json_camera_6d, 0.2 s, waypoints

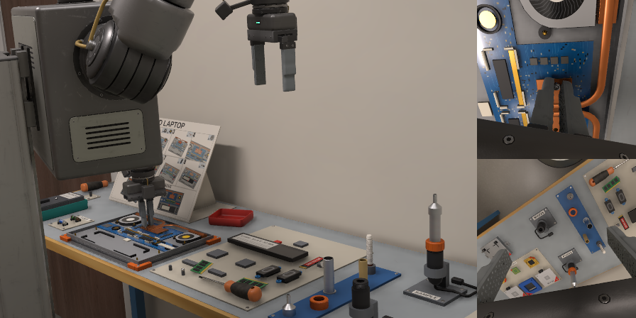R 64 -141 1313, 6 97 23, -39 -19 90, 110. L -258 177 2058, 6 97 23, 89 -16 42, 8. Base. Camera 1457, -6 -97 -23
{"right": {"position": [0.064, -0.141, 1.313], "rotation": [-0.919, 0.145, -0.366, -0.388, -0.186, 0.903], "gripper": 0.110}, "left": {"position": [-0.258, 0.177, 2.058], "rotation": [-0.445, -0.175, 0.878, 0.893, -0.158, 0.421], "gripper": 0.008}, "base": [0.000, 0.000, 0.000]}

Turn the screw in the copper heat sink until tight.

{"right": {"position": [0.064, -0.141, 1.313], "rotation": [-0.919, 0.145, -0.365, -0.388, -0.187, 0.903], "gripper": 0.110}, "left": {"position": [-0.258, 0.176, 2.058], "rotation": [0.018, -0.227, 0.974, 0.998, -0.059, -0.032], "gripper": 0.005}, "base": [0.000, 0.000, 0.000]}
